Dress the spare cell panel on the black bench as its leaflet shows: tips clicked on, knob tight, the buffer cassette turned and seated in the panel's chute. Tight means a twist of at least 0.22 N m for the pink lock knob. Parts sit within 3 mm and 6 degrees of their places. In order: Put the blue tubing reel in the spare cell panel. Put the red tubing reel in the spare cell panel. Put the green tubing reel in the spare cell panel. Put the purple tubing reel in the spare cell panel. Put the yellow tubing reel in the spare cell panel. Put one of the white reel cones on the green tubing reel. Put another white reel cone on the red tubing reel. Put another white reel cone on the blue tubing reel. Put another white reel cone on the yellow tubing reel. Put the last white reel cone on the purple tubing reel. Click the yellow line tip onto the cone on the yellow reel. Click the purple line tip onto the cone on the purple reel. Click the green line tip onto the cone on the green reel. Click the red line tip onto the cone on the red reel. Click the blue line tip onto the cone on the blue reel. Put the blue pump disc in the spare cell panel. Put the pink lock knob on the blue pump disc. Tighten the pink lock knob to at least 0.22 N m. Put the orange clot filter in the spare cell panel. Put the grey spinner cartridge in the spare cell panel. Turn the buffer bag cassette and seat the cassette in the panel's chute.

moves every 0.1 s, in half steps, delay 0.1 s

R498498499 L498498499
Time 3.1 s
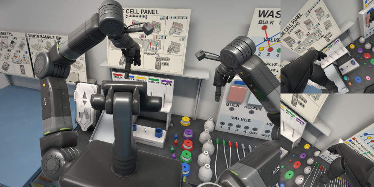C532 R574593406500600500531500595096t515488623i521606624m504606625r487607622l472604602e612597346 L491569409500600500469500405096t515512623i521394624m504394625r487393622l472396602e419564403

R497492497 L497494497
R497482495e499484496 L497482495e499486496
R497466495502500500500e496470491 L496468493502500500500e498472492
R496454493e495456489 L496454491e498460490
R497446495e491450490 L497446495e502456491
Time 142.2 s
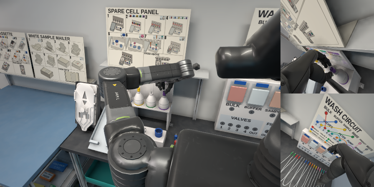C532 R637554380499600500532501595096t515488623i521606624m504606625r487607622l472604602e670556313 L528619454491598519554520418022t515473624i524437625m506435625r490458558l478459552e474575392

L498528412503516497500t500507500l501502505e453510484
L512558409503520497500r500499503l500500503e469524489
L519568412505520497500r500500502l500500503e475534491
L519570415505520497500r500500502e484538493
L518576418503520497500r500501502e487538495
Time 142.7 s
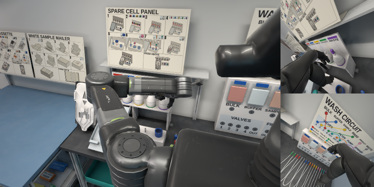C532 R637554380499600500532501595096t515488623i521606624m504606625r487607622l472604602e670556313 L529628433497597524542523412044t515483624i524424625m506424625r490459564l478461558e463578388

L517580422503518497500l501500501e495542497
L516584427503516497500e504544499
L515584431503516497500e508548498
L513586433503516497500l500500501e510550498
L514588435503516497500e516554496
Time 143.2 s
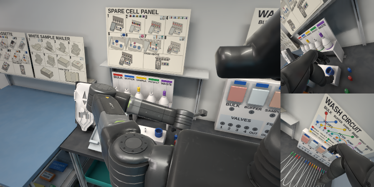C532 R637554380499600500532501595096t515488623i521606624m504606625r487607622l472604602e670556313 L533649415503596528529526408044t515483624i524424625m506424625r490459566l479461559e463588388

L513586440503514497500e518554496
L509576457503510497500e515548494
L503562477501506498500e511538493
L500538490
hold
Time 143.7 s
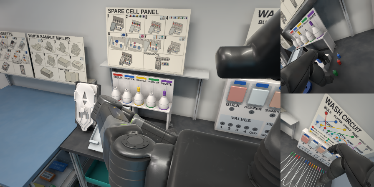C532 R637554380499600500532501595096t515488623i521606624m504606625r487607622l472604602e670556313 L536668405507595530521528406044t515483624i524424625m506424625r490459566l479461560e467601386

hold
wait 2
L501510504t500497500i500503500m500503500
L500522508t500495500i500505500m500505500
L500534510
L500538510t500496500i500505500m500505500
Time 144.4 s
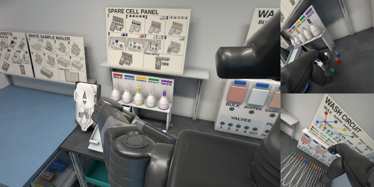C532 R637554380499600500532500595096t515488623i521606624m504606625r487607622l472604602e670556313 L536671405507595529521527406039t515480624i524426625m506426625r490459566l479461560e467603386

L502536508t500497500i500505500m500505500
L501530504t500497500i500505500m500505500e512510499
L500520502t500497500i500505500m500505500
L500508500t500496500i500505500m500505500
L498504499t500496500i500505500m500505500
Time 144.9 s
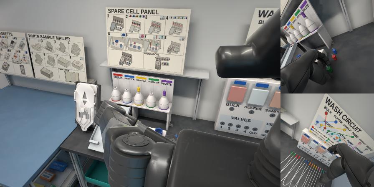C532 R637554380499600500532500595096t515488623i521606624m504606625r487607622l472604602e670556313 L536679407507595529521527406027t515475624i524434625m506434625r490459566l479461560e469606385

Lt500496500i499505500m500505500
Lt500496500i499505500m500505500
Lt500496500i500505500m500505500
Lt500496500i500505500m500505500
Lt500496500i500505500m500505500
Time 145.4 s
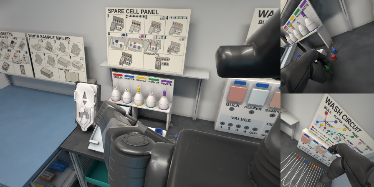C532 R637554380499600500532501595096t515488623i521606624m504606625r487607622l472604602e670556313 L536680407507595529521527406013t515470624i524441626m506441625r490459566l479461560e469606385

Lt500501500i500506500m500501500
Lt500496499i499502499m500502499
L500498498t501491497i499503498m500503498r500500498l500500498
Lt501488497m500504498r500500497l501500497
Lt501491498m500503499
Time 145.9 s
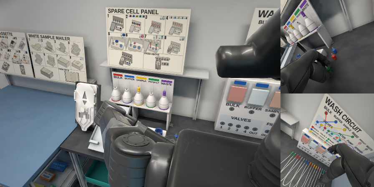C532 R637554380499600500532501595096t515488623i521606624m504606625r487607622l472604602e670556313 L536680407507595529521527406010t515469624i524445626m506444625r490459565l479461559e469606385

Lt500491498i499504499m500504498r500500497l501499497
Lr500500497
Ll500500498
Li499505498r500500497l500500498
Lt501490497m499505498l500500498
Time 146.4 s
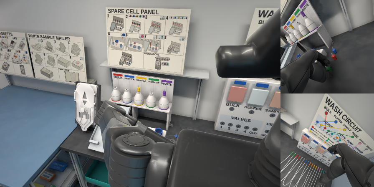C532 R637554380499600500532501595096t515488623i521606624m504606625r487607622l472604602e670556313 L536680407507595529521527406009t515468624i524444626m507444625r490460561l479460555e469606385

Lr500499497l500499498
L498484499l500499498
L497458503500498500500r500499498
L490432517500494500500r500499498
L483416535498490500500t500489497l500499499e475448508
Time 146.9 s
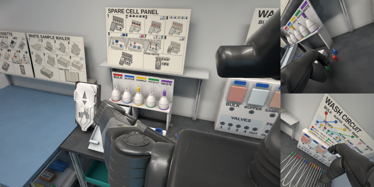C532 R637554380499600500532501595096t515488623i521606624m504606625r487607622l472604602e670556313 L536677408507595529521527406008t515468624i524444625m506444625r490459557l478459552e468605386

L474412547496486501500e471440507
L470410556496484501500i499505498r500499499e470440503
L469412561496484501500m500505498e471446499
L471414560496484499500e472450496
L469414563496482499500e479452497
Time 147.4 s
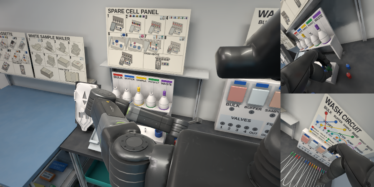C532 R637554380499600500532501595096t515488623i521606624m504606625r487607622l472604602e670556313 L530656419504596527532525408008t515467624i524445625m506444625r490457556l478458551e461592386

L468416565496482501500
L466418567496480501500
L467422569496480501500
L464426574496480499500
L462430575496480499500
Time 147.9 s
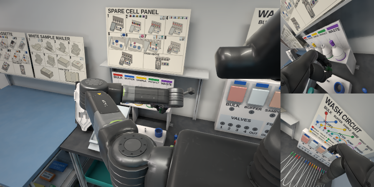C532 R637554380499600500532500595096t515488623i521606624m504606625r487607622l472604602e670556313 L521634438499597523548521415008t515467624i524445625m506444625r490457556l478458551e458580386

L460432577496478501500e514464507
L462436576494478501500
L472452572496482501500
L485480561498488500500
L495500542500494500500
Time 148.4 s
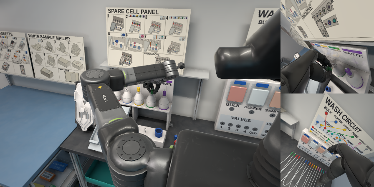C532 R637554380499600500532500595096t515488623i521606624m504606625r487607622l472604602e670556313 L513620456496598518561517422008t515467624i524445625m506444625r490457556l478458551e461574387

L500504518
hold
hold
hold
L496504501503498503500
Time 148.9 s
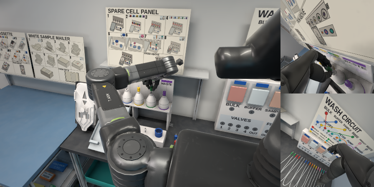C532 R637554380499600500532501595096t515488623i521606624m504606625r487607622l472604602e670556313 L513620461496598518563516424008t515467624i524445625m506444625r490457556l478458551e464575389

L497512505
L499516502501500504500
L500514500
L500514498
L499512496
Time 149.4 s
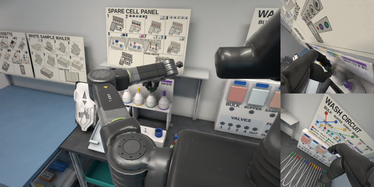C532 R637554380499600500532501595096t515488623i521606624m504606625r487607622l472604602e670556313 L512623462493598519563519424008t515467624i524445625m506444625r490457556l478458551e465576389

L498512499
L498504500
hold
hold
L498504499t501482494i498507498m500508496r500500501
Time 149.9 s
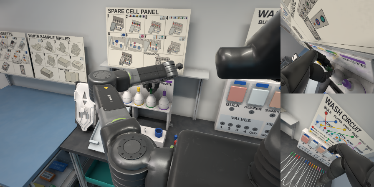C532 R637554380499600500532500595096t515488623i521606624m504606625r487607622l472604602e670556313 L512625462493598519563519424008t515467624i524445625m506444625r490457556l478458551e465577389

L498506499t502478492i498510497m500510495
L498508499t502477491
L498512499i498510496m499511495r499499500
L498514499
L498516499
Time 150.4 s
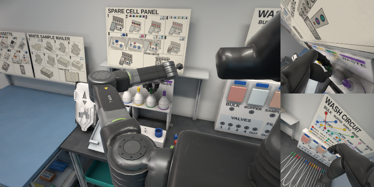C532 R637554380499600500532500595096t515488623i521606624m504606625r487607622l472604602e670556313 L512625462493598519563519424007t515466624i524445625m507444625r490457556l478458551e465577389

L496514501
hold
L496508501
L496502501
L496498501
L496494501
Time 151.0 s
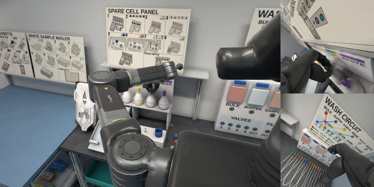C532 R637554380499600500532500595096t515488623i521606624m504606625r487607622l472604602e670556313 L512625462493598519563519424006t515466624i524446625m506444625r489457556l478458551e465577389

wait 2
Lt501483494i498507497m500508496
L496498499t500494499i499502499m500503499
Lt500501500i500499500m500499500
L498496499t500501500i500499500
L498480499t500501500i500498500m500498500
L496458493t500501500i500498500m500497500e496476499
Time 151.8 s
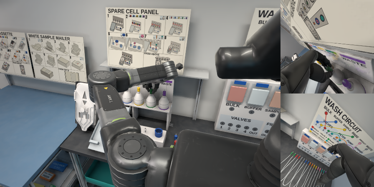C532 R637554380499600500532501595096t515488623i521606624m504606625r487607622l472604602e670556313 L512625462493598518563519424011t515470624i524444625m506443625r489457556l478458551e465577389

L490444465t500504500i500493500m500492500r500501501l500501501
L488446437502500501500t500510499i500487500m500487500r500501502l500500503
L513482421504500501500t500515500i500482500m500484500r500501503l500501504
L545522420504498501500t500510500m500488500r500502507l501502506
L561558428504500501500t500504500e532522515
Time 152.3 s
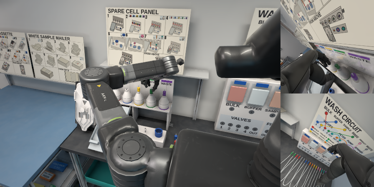C532 R637554380499600500532500595096t515488623i521606624m504606625r487607622l472604602e670556313 L512617450493598521563521425038t515481624i524428625m506428625r490458559l478459554e461574387

L561576437504500501500r500500504l501500502
L555584438504500499500r500500502l501500502
L555586436504500499500r500500502
L553584436504500499500e553548515
L552582439504500499500e554546512
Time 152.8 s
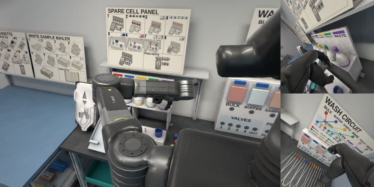C532 R637554380499600500532501595096t515488623i521606624m504606625r487607622l472604602e670556313 L526634436493597524563524426044t515483624i524424625m506424625r490459565l479461559e469582390

L553584438504500499500e558552509
L552582441504500501500e565556506
L550584443504498501500e566560501
L547582446e563560496
L534576459502500500500e547554491
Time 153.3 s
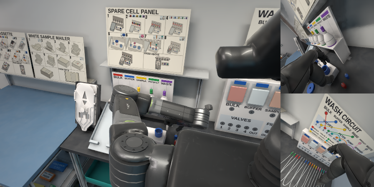C532 R637554380499600500532501595096t515488623i521606624m504606625r487607622l472604602e670556313 L539655422492596528563527427044t515483624i524424625m506424625r490459566l479461559e484595392

L519566475e531542491
L504538491
hold
L498500499
hold
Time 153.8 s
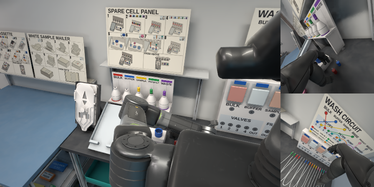C532 R637554380499600500532501595096t515488623i521606624m504606625r487607622l472604602e670556313 L544669416492595529563527428044t515483624i524424625m506424625r490459566l479461559e491604391

hold
L497508505t500495500i500505500m500505500
L494520510
L493534512i500505500m500505500
L494538512t500496500i500505500m500505500
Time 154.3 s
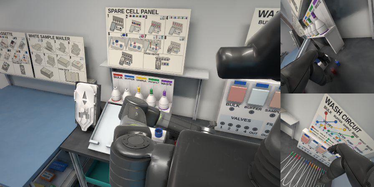C532 R637554380499600500532500595096t515488623i521606624m504606625r487607622l472604602e670556313 L544672418492595529563527427036t515479624i524428625m506428625r490459566l479461559e491605390

L496536509i500505500m500505500
L497528505t500497500i500505500m500505500
L499518502t500497500i500505500m500505500
L498510500t500496500i500505500m500505500
Li500505500m500505500
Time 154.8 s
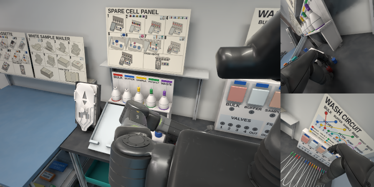C532 R637554380499600500532501595096t515488623i521606624m504606625r487607622l472604602e670556313 L543679420492595529563527427024t515475624i524435625m506435625r490459566l479461559e492609389

Lt500496500i500505500m500505500
Lt500496500i500505500m500505500
Lt500496500i500505500m500505500
Lt499496500i500505500m500505500
Lt499496500i500506500m500505500
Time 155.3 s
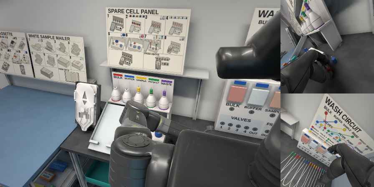C532 R637554380499600500532501595096t515488623i521606624m504606625r487607622l472604602e670556313 L543680419492595529563527427012t516469624i524442626m506443626r490459566l479461559e492609389

Lt500499500i499502500m500501500
Lt501494498i499502498m500502498
Lt501490497i498504498m500504497r500500497l500500498
Lt501487496i499505498m500505497
L498494499t501489497l501500497
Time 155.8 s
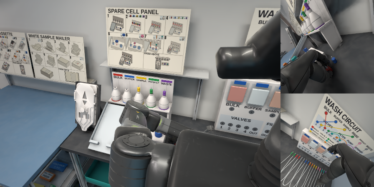C532 R637554380499600500532501595096t515488623i521606624m504606625r487607622l472604602e670556313 L543680420492595529563527427009t515468624i524444625m506444625r490459564l479461558e492609389

L496468499t501489497i499506498m499506498r500500497e496480507
L487438499l501499498e482462512
L467416497r500500497l500500498e458450512
L444410497e434444509
L430408500498500500500t501488497m500505498r500499497l500500498
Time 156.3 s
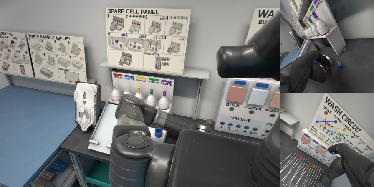C532 R637554380499600500532501595096t515488623i521606624m504606625r487607622l472604602e670556313 L539668419492595529563527427008t516468624i524445625m506445625r490459560l479460555e487603391

L425410503496500501500
L421414514496500499500
L420422527r500499498l500499498
L417432542498500499500e414444473
L418444552496500499500
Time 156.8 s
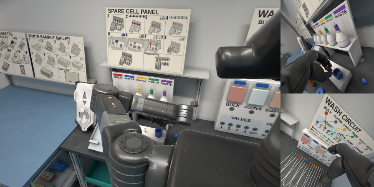C532 R637554380499600500532500595096t515488623i521606624m504606625r487607622l472604602e670556313 L518645424493596527563525426008t516468624i524445625m506445625r490458557l478459552e462587387

L416450563t500489496r500499499l500499499
L417456568496500501500
L416458573498500500500
L418460572498500499500e456478469
L418460572498500499500e460480470
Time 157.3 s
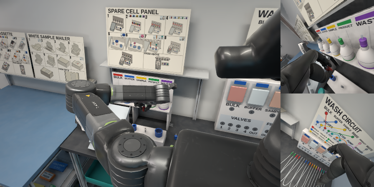C532 R637554380499600500532501595096t515488623i521606624m504606625r487607622l472604602e670556313 L500636440494597523563522426008t515468624i524445625m506445625r490457556l478458551e448581380

L418460570498500499500e467482475
L418460570498500499500
L418460570498500499500
L418458570498500500500
L418458570498500500500
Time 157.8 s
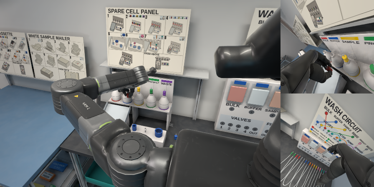C532 R637554380499600500532501595096t515488623i521606624m504606625r487607622l472604602e670556313 L479626458495598520563519425008t515468624i524445625m506445625r490457556l478458551e441577374

L418458572498500500500
L424462571498500499500e514486509
L447480564
L473500551
L495508530
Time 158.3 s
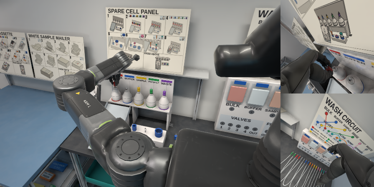C532 R637554380500600500532500595096t515488623i521606624m504606625r487607622l472604602e670556313 L461619475496598517564516424008t515468624i524445625m506445625r490457556l478458551e443574376

hold
L504498499
hold
hold
hold
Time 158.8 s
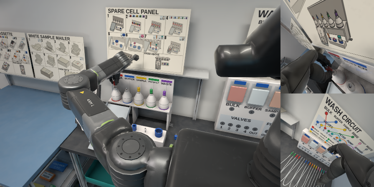C532 R637554380499600500532500595096t515488623i521606624m504606625r487607622l472604602e670556313 L461621478496598518563516424008t515468624i524445625m506445625r490457556l478458551e446575378

hold
L503496497
L503496497
hold
hold
hold
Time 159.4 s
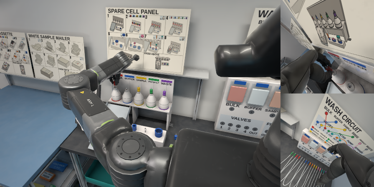C532 R637554380499600500532501595096t515488623i521606624m504606625r487607622l472604602e670556313 L461621478495598518563517425008t515468624i524445625m506445625r490457556l478458551e446575378

L500502498505500503500
L498508500509502504500
L498512499509502504500
L498512499
L500512498
L501514498
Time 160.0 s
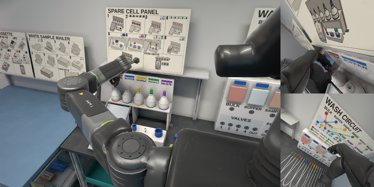C532 R637554380499600500532501595096t515488623i521606624m504606625r487607622l472604602e670556313 L461623479493597523562522425008t515468624i524445625m506445625r490457556l478458551e445576377

hold
hold
L500500498
hold
hold
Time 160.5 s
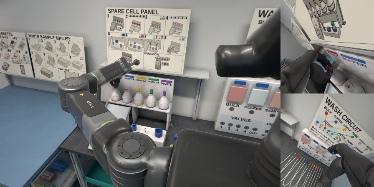C532 R637554380499600500532501595096t515488623i521606624m504606625r487607622l472604602e670556313 L461625479493597523562522425008t515468624i524445625m506445625r490457556l478458551e445577377

L500502498t501483495i498508497m500508496
L500504498t502479493i497511496m500510495
L500508498t502478493
L500512498t502478492
L500514498i498511495m499511494
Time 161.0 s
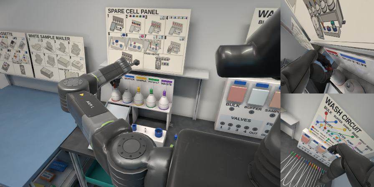C532 R637554380499600500532500595096t515488623i521606624m504606625r487607622l472604602e670556313 L461625479493597523562522425007t515467624i523445626m507445625r490457556l478458551e445577377

L500516500
hold
L498512500
L498508500
L498502500
L498496500
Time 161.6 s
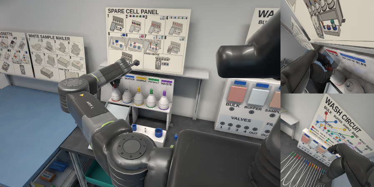C532 R637554380499600500532500595096t515488623i521606624m504606625r487607622l472604602e670556313 L461625479494597523562522425006t515466624i524445625m506445625r490457556l478458551e445577377

L498494500
L500492500
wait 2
L500496500t501489497i498505498m500505498
Lt500499500i500500501m500501500
Lt500501500i500499500m500499500
L500494498t500501500i500499500m500498500
L499476496t500501499i500498499m500498499
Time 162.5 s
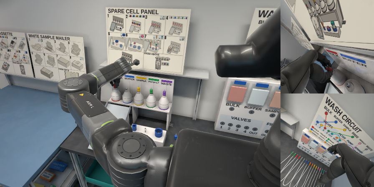C532 R637554380499600500532500595096t515488623i521606624m504606625r487607622l472604602e670556313 L461625479493597522562522425010t515469624i524444626m506444625r490457556l478458551e445577377

L497454488t500502500i500497500m500497500
Re500502500 L495444460t500507500i500489500m500489500r500501502l500501503e471478474
L501454432t500513500i500484500m500484500r500502506
L530486417502504500500t500513500i500484500m500484500r500501505l501502506
L564514420502506500500t500507500r500501503
